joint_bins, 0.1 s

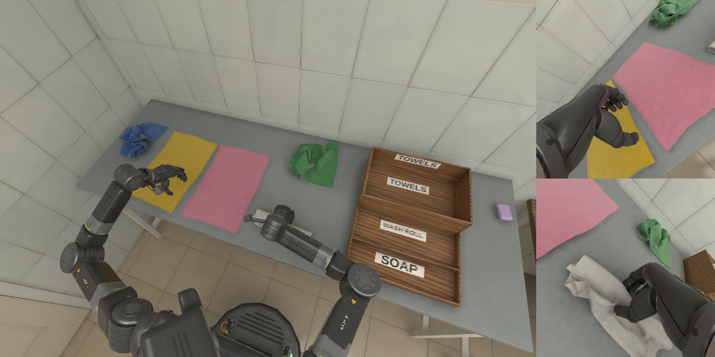R joints 80 20 -85 99 41 -83 77, 522 -1 18, 0 0 -100, 100 5 0, 24, tips 16 21 125, 21 62 126, 4 57 126, -13 52 122, -28 51 110. L joints 50 71 -22 102 76 -80 8, 485 418 153, 0 0 -100, -98 21 0, 59, tips 15 -10 125, 21 -84 125, 4 -84 125, -13 -85 122, -28 -87 109. Torso joints 255. Base. Camera 140 -170 1010, 48 24 -84, 35 -94 -7

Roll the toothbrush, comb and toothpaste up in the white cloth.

128 128 128 128 128 128 128 25 128 130 128 128 127 128 128 128 128 128 128 128 128 130 128 128 128 128 128 128 128 128 158 128 128 128 128 128 128 128 128 128 128 128 128 128 128 128 128 128 128 128
